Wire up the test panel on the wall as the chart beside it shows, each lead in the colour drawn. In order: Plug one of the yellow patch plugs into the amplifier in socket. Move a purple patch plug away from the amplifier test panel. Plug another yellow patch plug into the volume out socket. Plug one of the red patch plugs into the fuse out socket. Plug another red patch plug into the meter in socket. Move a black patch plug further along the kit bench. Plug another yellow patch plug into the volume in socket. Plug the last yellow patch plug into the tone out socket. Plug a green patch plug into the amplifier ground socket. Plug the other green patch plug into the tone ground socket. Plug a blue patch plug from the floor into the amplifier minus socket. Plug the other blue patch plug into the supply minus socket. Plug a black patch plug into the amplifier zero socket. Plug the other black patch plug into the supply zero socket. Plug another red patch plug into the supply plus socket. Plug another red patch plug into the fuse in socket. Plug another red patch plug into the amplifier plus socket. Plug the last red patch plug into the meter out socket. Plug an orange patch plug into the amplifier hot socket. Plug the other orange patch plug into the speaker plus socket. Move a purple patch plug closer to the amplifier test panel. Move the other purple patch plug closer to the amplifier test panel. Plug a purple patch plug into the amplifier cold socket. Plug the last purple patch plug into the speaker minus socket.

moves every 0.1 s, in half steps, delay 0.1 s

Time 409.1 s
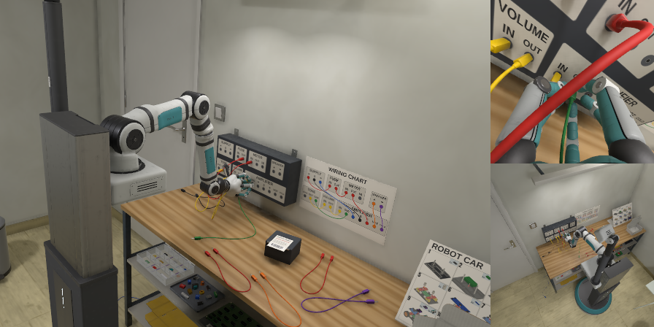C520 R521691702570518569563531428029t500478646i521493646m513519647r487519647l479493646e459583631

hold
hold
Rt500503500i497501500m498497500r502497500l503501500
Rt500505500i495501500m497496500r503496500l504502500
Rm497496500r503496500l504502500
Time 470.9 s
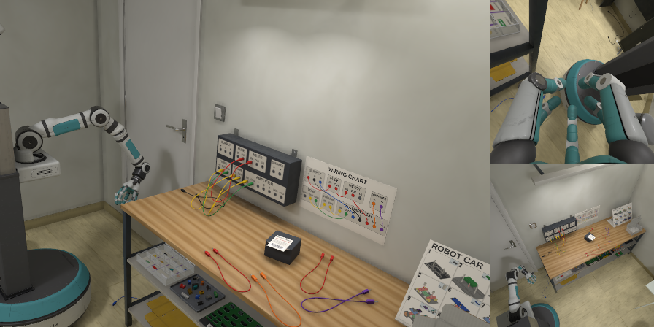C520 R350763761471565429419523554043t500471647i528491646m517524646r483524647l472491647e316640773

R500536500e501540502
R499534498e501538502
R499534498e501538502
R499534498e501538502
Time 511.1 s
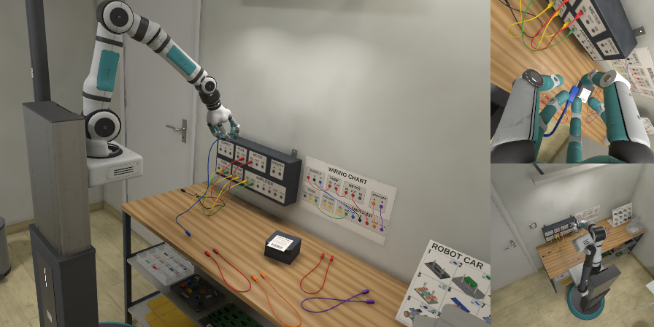C520 R497622654542587524558495418040t500464647i535488646m521530647r501511644l492490646e402507594

R562602522512508487500
R560602524517506489500
R559600525521506492500
R557596526522504492500
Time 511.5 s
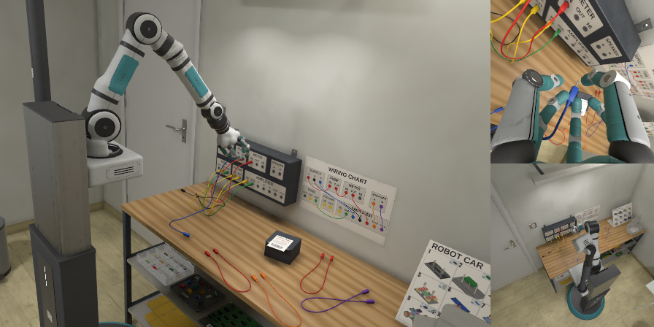C520 R511645661550580532553500415040t500464647i535488646m521530647r501511644l492490646e423517606

R557596527525502493500
R556598530528502496500
R546594532529502498500
R532586535525500499500
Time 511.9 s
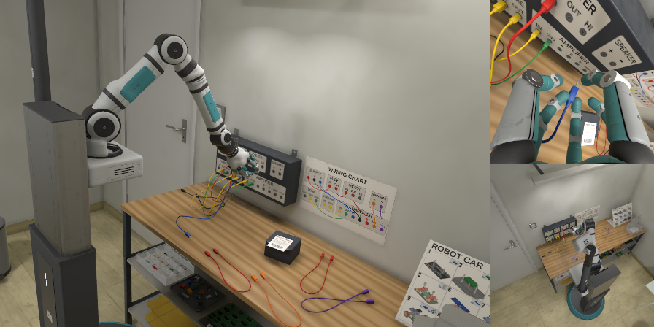C520 R522665670553571546552516416040t500464647i535488646m521530647r501511644l492490646e443534615

R518574536515500501500
R508566538509500501500
R501556542
R497550544
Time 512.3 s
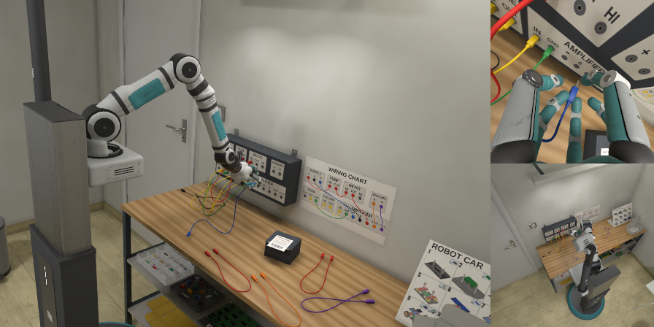C520 R525681679552567552553523418040t500464647i535488646m521530647r501511644l492490646e451548622

R497540544
R497530544
R496518536
R496510523
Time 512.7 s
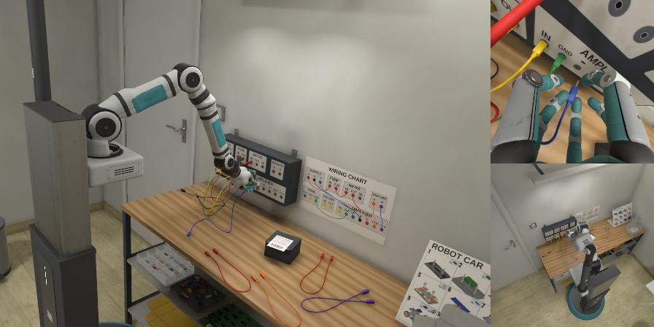C520 R524688689553567552552523418040t500464647i535488646m521530647r501511644l492490646e451556629

R497504510
R499500503
hold
hold
hold
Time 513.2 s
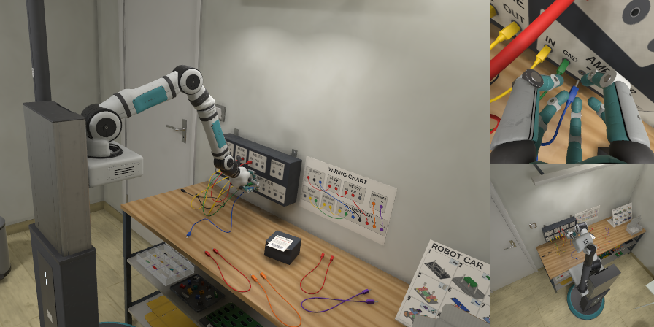C520 R524689691553567552552523418040t500464647i535488646m521530647r501511644l492490646e451557630

hold
R499496496
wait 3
Rt500487500i488504500
hold
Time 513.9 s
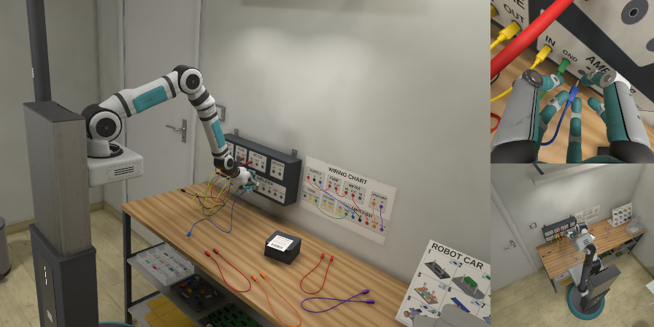C520 R524689691553567552552523418042t500461647i533489647m521530647r501511644l492490646e451557630

hold
hold
hold
hold
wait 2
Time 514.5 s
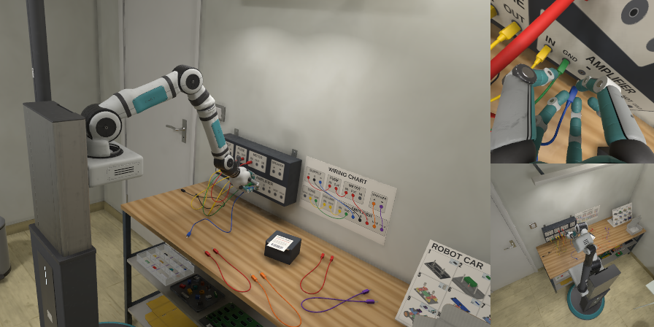C520 R524689691553567552552523418049t500451647i523492646m521530647r501511644l492490646e451557630

hold
R503496503499500503500
R508494510495502504500
R511492511495502504500
R508494510497500503500
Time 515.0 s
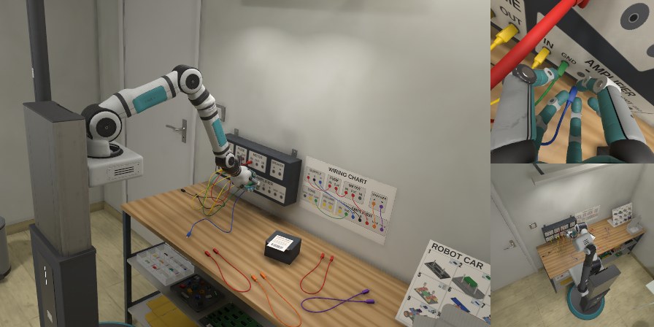C520 R526688693551570550551522417049t500451647i523492646m521530647r501511644l492490646e451557630

R507496506499500503500
R506498504
R504500500
R504502500
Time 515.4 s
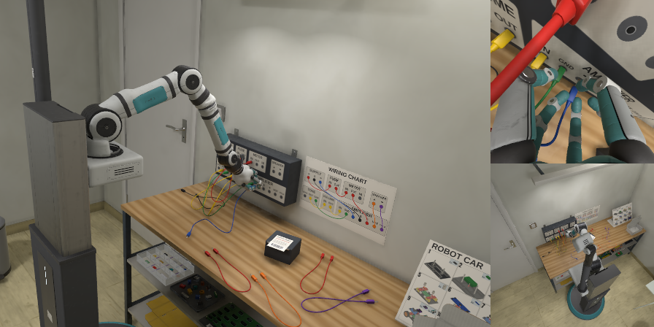C520 R527688694550571550551522417049t500451647i523492646m521530647r501511644l492490646e451558631

R504502500
R504502500
R503500501
R503496501
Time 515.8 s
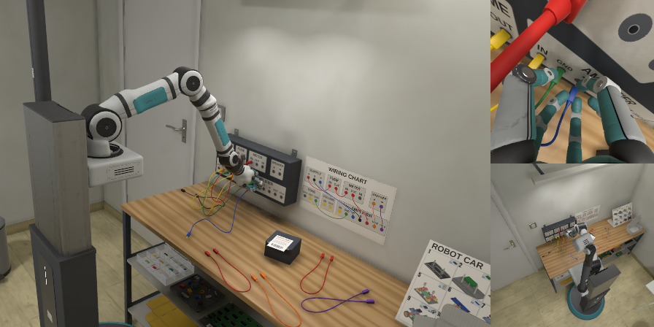C520 R528689695550571550551522417049t500451647i523492646m521530647r501511644l492490646e451559631

hold
R500496500
hold
hold
